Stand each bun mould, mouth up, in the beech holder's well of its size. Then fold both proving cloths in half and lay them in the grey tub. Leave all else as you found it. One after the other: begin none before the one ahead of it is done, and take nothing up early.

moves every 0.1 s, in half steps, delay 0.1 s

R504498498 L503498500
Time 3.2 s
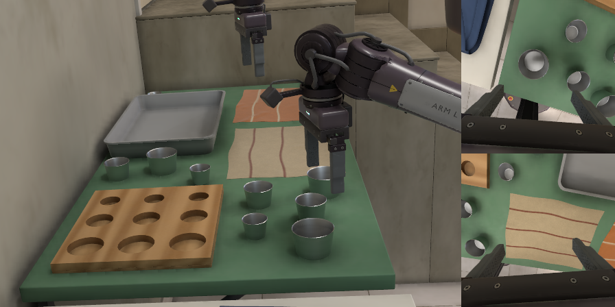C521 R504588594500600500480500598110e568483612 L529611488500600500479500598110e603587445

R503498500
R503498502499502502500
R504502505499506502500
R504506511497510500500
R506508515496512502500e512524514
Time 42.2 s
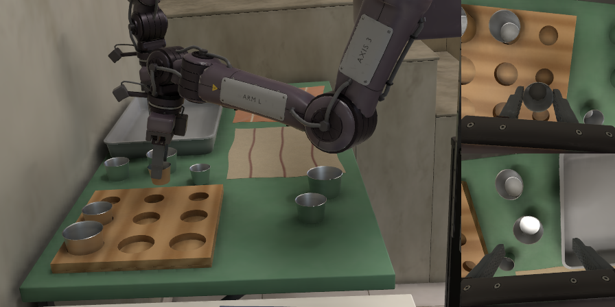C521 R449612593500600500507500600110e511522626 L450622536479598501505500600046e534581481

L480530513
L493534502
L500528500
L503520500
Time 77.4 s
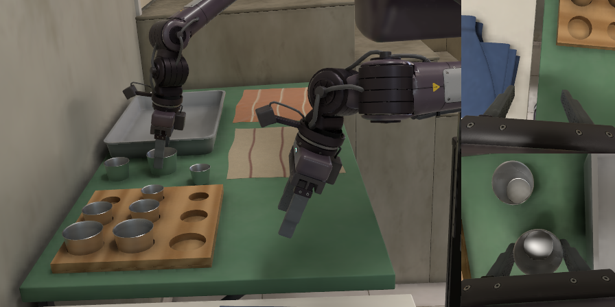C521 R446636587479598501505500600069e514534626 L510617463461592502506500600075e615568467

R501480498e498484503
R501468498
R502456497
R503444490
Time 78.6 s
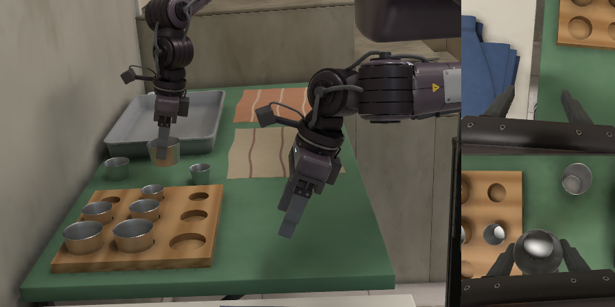C521 R452621559478598499494500600069e508529619 L510617462461592502506500600075e615568467

R521498413500490500500e474504442
R521496413499490502500
R519496412499490502500
R521498413500490500500
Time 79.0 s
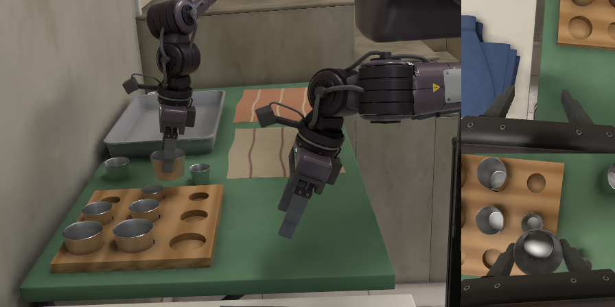C521 R457621537478597497486500599069e501531604 L510617462461592502506500600075e615568467

R521498413500490500500
R521496413500488500500e486502429
R523496414500488500500e490500427
R523498414499490502500e494502428
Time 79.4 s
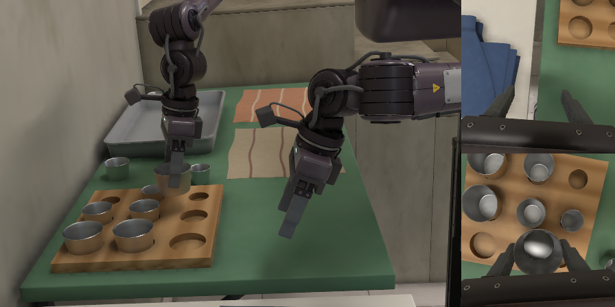C521 R461620517479598495477500597069e498532588 L510617462461592502506500600075e615568467

R521498416499490502500
R519498422500490500500
R517498428500492500500
R517502435499492502500
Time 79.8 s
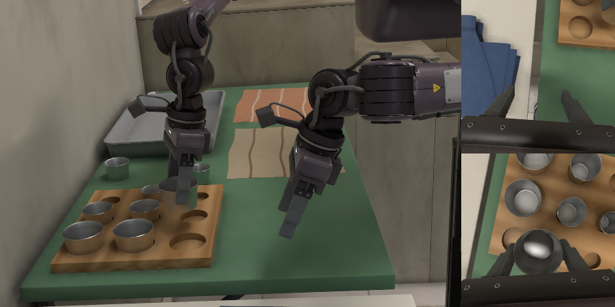C521 R465621499479598494470500595069e499533572 L510617462461592502506500600075e615568467

R514506445497492500500
R511520463
R507532480500498500500
R505532494
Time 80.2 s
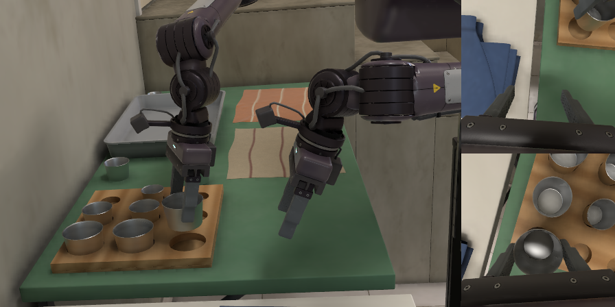C521 R467625490479598492467500594069e501536563 L510617462461592502506500600075e615568467

R502526501
R502520501
R503512502
R503506502
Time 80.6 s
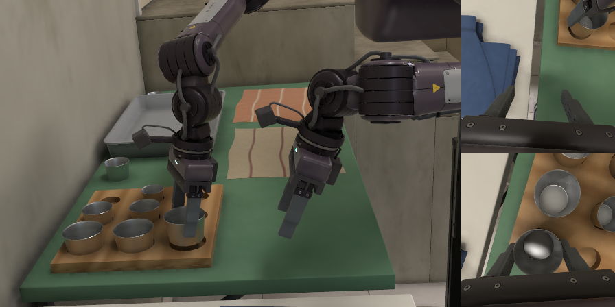C521 R467630490479598492466500594069e503538562 L510617462461592502506500600075e615568467

hold
R502498501
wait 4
R502496504
hold
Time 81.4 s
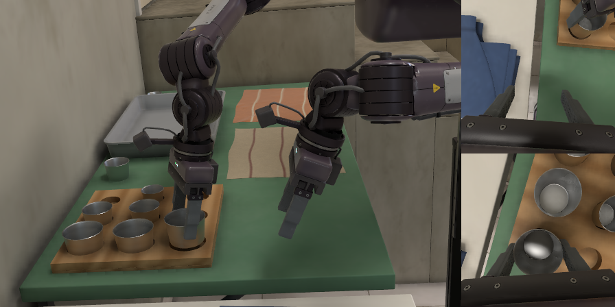C521 R467630490479598492467500594069e503538562 L510617462461592502506500600075e615568467

hold
hold
R503502502
R503504502
R502506501
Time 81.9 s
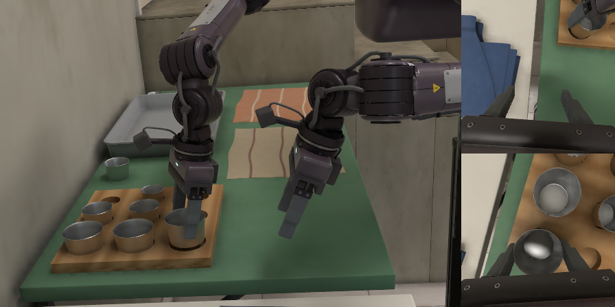C521 R467631490479598492467500594069e503538562 L510617462461592502506500600075e615568467

R502508501e502498491
R503510502
R500510503
R502510501
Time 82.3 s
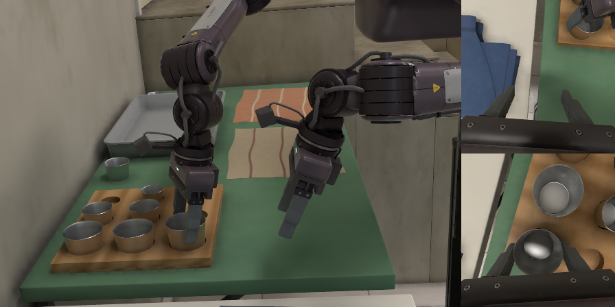C521 R467634490479598492467500594069e503539561 L510617462461592502506500600075e615568467

R503508502
R502508504
R500506503
R500506503
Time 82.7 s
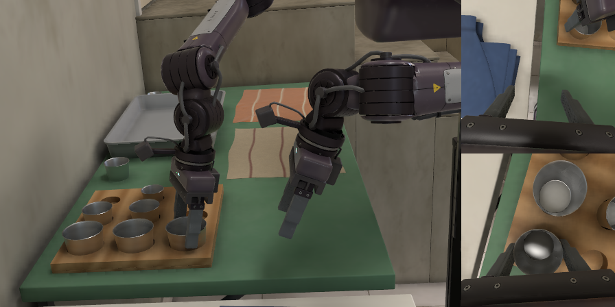C521 R467635490479597492467500594070e504539561 L510617462461592502506500600075e615568467

R502498501
R500498503
hold
hold
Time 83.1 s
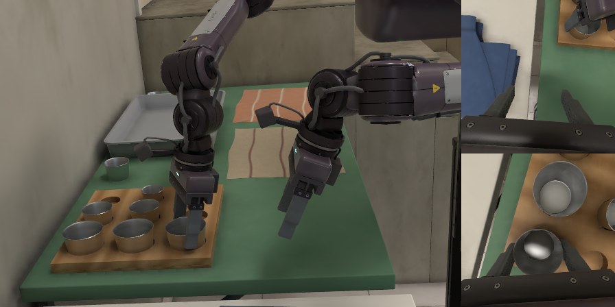C521 R467635490479598492467500594069e504540561 L510617462461592502506500600075e615568467

hold
hold
R503498502500500500518
hold
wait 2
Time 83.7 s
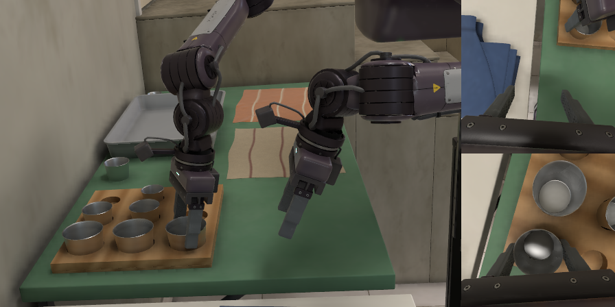C521 R467635490479598492467500594069e504540561 L510617462461592502506500600075e615568467

hold
hold
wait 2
R502492501
R502482501
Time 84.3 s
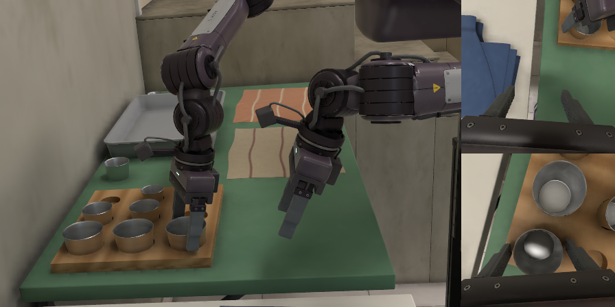C521 R467635490479598492467500594087e503539561 L510617462461592502506500600075e615568467

R502468504
R501456506
R503452520500502500500
R504454538500504500497
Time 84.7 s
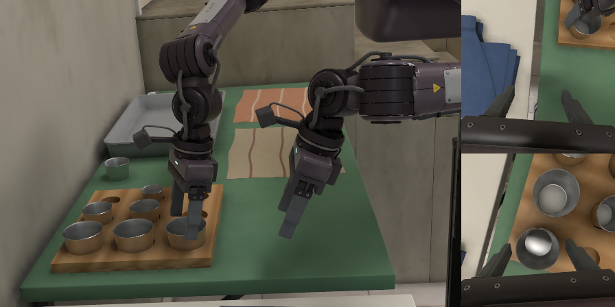C521 R467627491479597492467500594087e501536565 L510617462461592502506500600075e615568467

R504472564500508500500
R505488582500514500500e490494573
R505498589500514500500e495498576
R504500591501514498496e499498577
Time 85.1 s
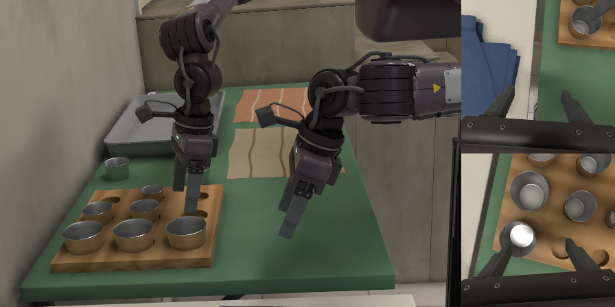C521 R468622503478597494473500596084e499534577 L510617462461592502506500600075e615567466

R505500592501514498500e505500579
R505498589500512500500e511500578
R505500589500512500500e515498576
R507500590500514500496e518492576
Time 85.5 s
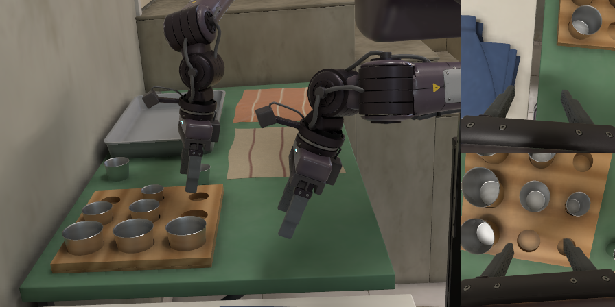C521 R468622526478598496484500599080e501534599 L510617462461592502506500600075e615567467

R505498592500514500500
R504498591500514500500
R505500589501514498500
R505500586501512498497
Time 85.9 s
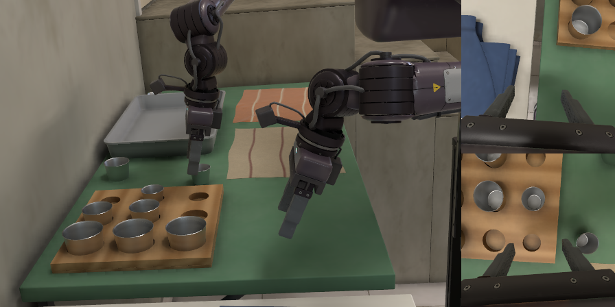C521 R469622543478597498493500600076e505533612 L510617462461592502506500600075e615568467

R505500582500512500500e534488561
R506504575500512500500e531488551
R504520558500510500500
R503538540
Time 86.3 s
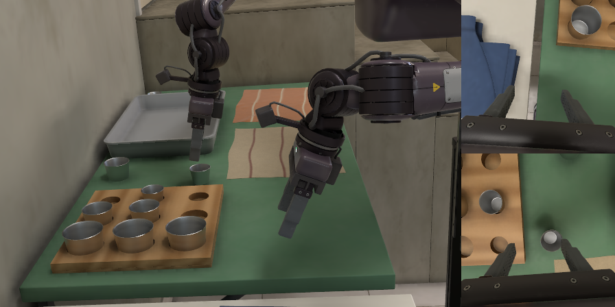C521 R470623563478598501504500600073e514531627 L510617463461592502506500600075e615568467

R501544518
R500542503
R501536498
R503528500
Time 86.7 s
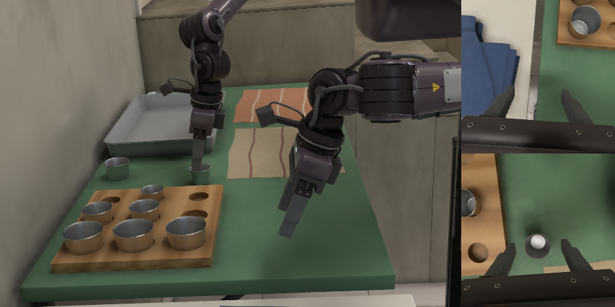C521 R470633567479598501505500600073e516535627 L510617463461592502506500600075e615568467

R503520500
R501512498
hold
R503500500
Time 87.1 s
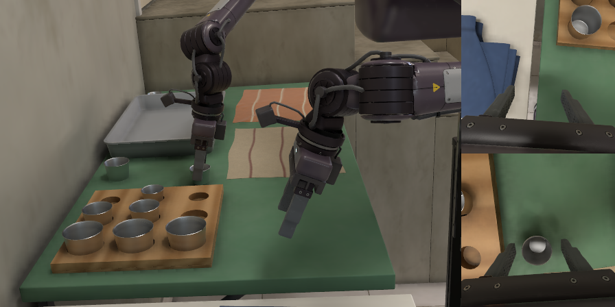C521 R470637567478598501505500600073e516537626 L510617463461592502506500600075e615568467

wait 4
R501500498
hold
hold
R501498498
hold
hold
R501498498500500500497
hold
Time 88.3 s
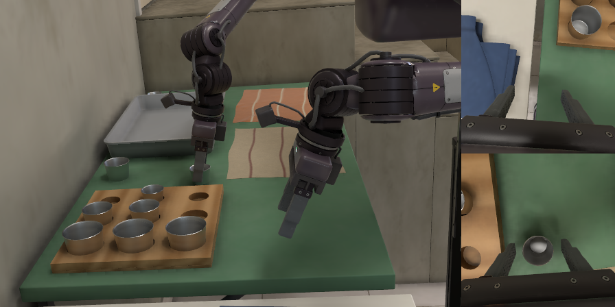C521 R470637567478598501505500600073e516537626 L510617463461592502506500600075e615568467

hold
R502500501
hold
R502498501500500500497
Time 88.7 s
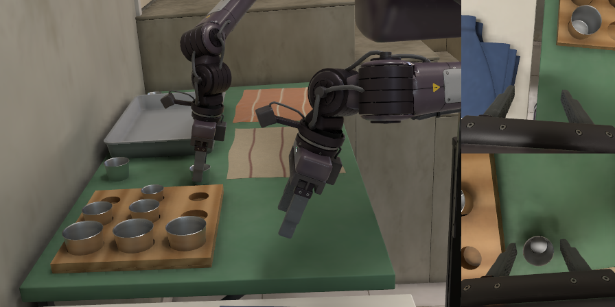C521 R470637567478598501505500600070e516537626 L510617463461592502506500600075e615568467

R503498500
R503498500500500500497
hold
R501498498502500501497
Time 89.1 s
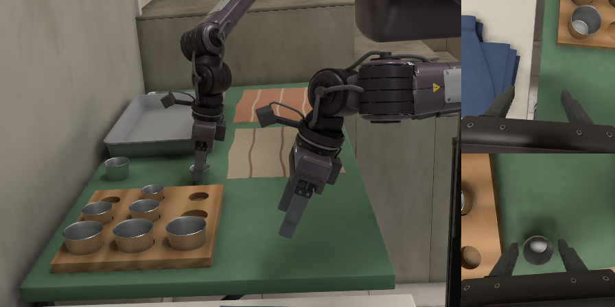C521 R470637567479598501505500600064e516537626 L510617463461592502506500600075e615568467

hold
R503500500500500500497
R502500501
R502498501500500500497
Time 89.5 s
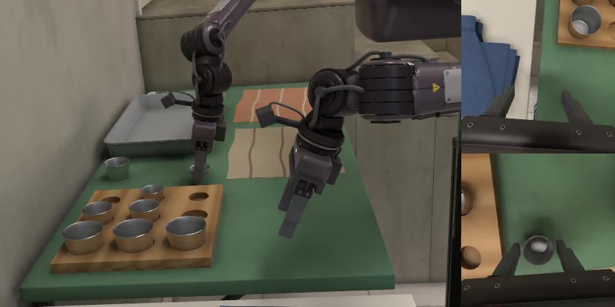C521 R470637567478598501505500600058e516537626 L510617463461592502506500600075e615568467

hold
R501498498500500500497
hold
R503500500500500500497
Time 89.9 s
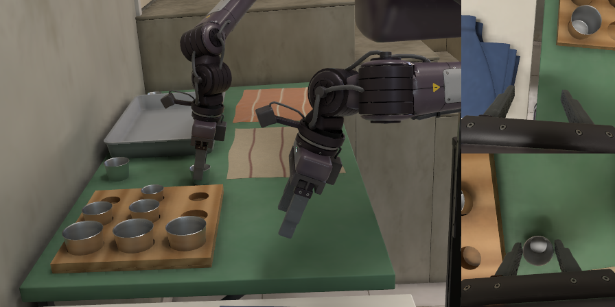C521 R470637567478598501505500600052e515537626 L510617463461592502506500600075e615568467

hold
R502498501500500500497
hold
R500498500500502500497
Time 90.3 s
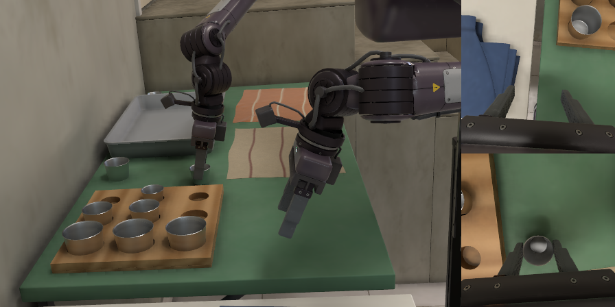C521 R470637567479598501505500600047e516537626 L510617463461592502506500600075e615568467

hold
R503500500500500500497
R503498500500498500497
R503498500
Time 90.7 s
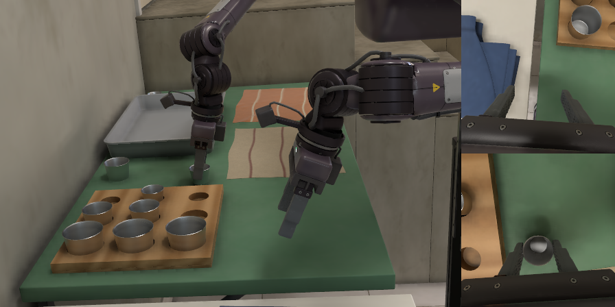C521 R470637567479598501505500600046e516537626 L510617463461592502506500600075e615568467

hold
hold
R503490500
R503480500e498486503
R500466500499500502497e496480505
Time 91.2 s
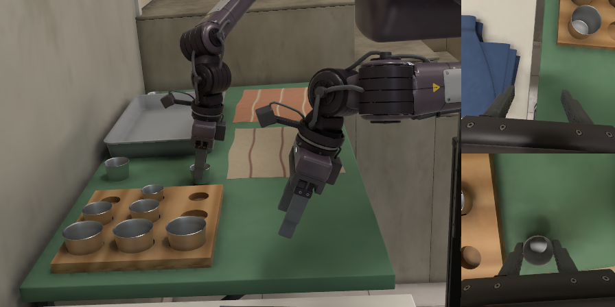C521 R470636567479598501505500600046e515536626 L510617463461592502506500600075e615567466

R500454497
R490444493
R474442485
R453460469
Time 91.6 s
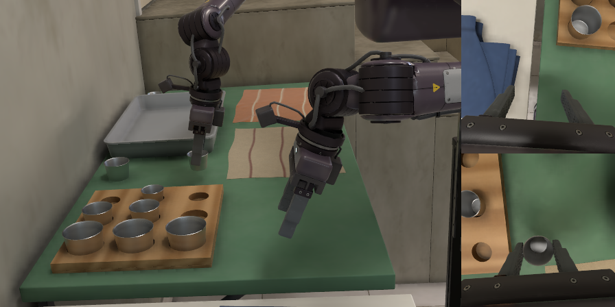C521 R468626566478598501505501600046e514531627 L510617463461592502506500600075e615568467

R433482456503502500500
R422494451
R422496451e460496427
R424496452499500502500e466494426
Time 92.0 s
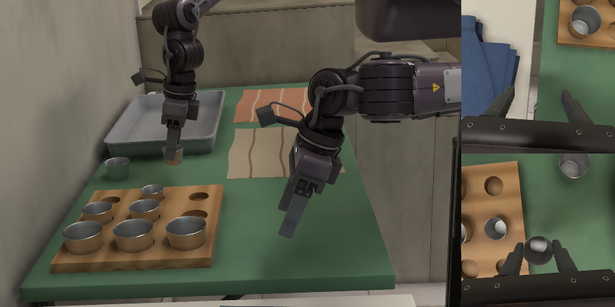C521 R452622557479598502506499600046e505531612 L510617462461592502506500600075e615568467

R425496453e469496419
R427496457
R432496461
R439500464
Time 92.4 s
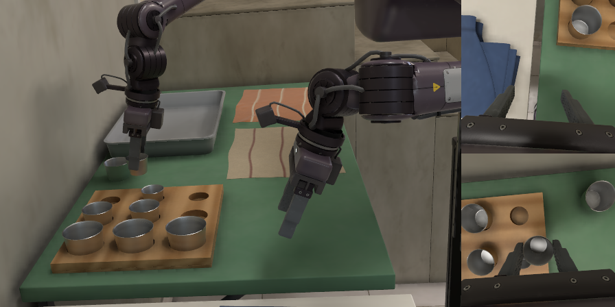C521 R435622546479598501506500600046e499530593 L510617462461592502506500600075e615567467

R449506468
R463518479
R478530489
R492532497
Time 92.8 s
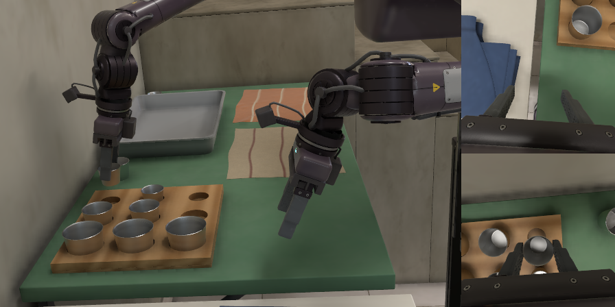C521 R425624540479598501506500600046e498531579 L510617462461592502506500600075e615567467

R499530502
R502520504
R503514502
hold
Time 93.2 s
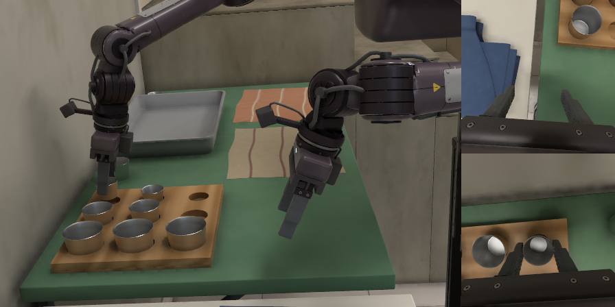C521 R424631539478598501506500600046e500536571 L510617462461592502506500600075e615567467

R504500501
hold
hold
hold
hold
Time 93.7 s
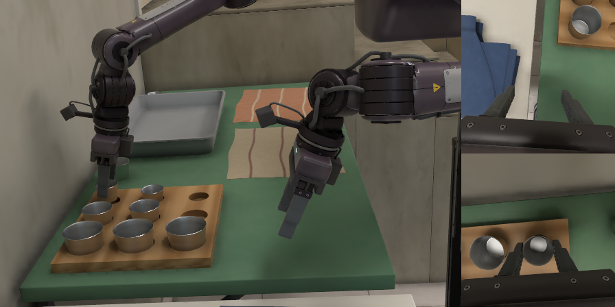C521 R424632539478598501506500600046e500536571 L510617462461592502506500600075e615567467

R506496505
hold
R505498504
hold
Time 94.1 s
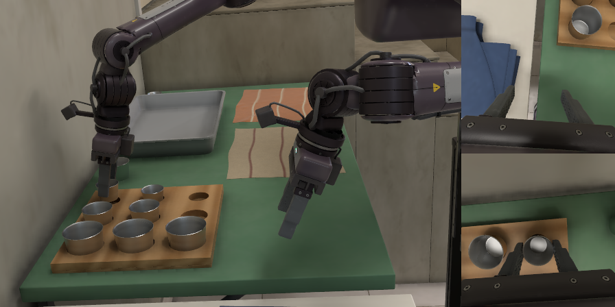C521 R424632540478598501506500600046e500536572 L510617462461592502506500600075e615567467

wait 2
R503500502
R503504502
R504508501
R504508501
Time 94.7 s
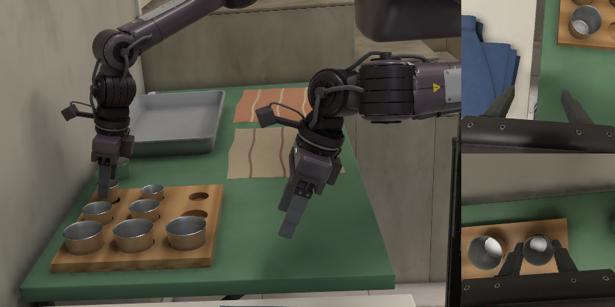C521 R424633540478598501506500600046e500537571 L510617462461592502506500600075e615567467

R503508502
R503508502
R504508501
R504508501
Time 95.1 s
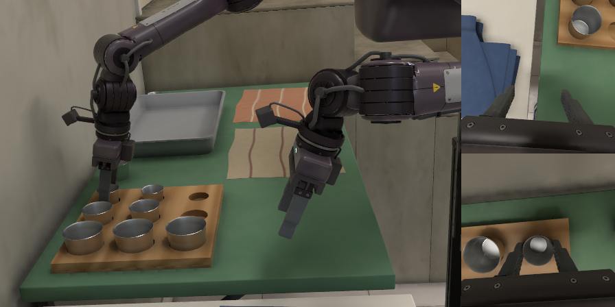C521 R424635540478598501506500600046e501538567 L510617462461592502506500600075e615567467

R505506504
R506504502
R505498504
hold
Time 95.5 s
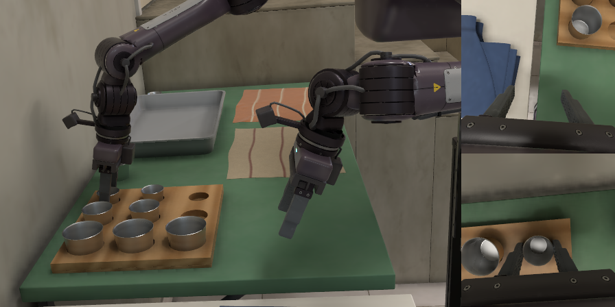C521 R424636540478598502506500600046e502539566 L510617462461592502506500600075e615567467

hold
hold
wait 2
R506496502500500500517
hold
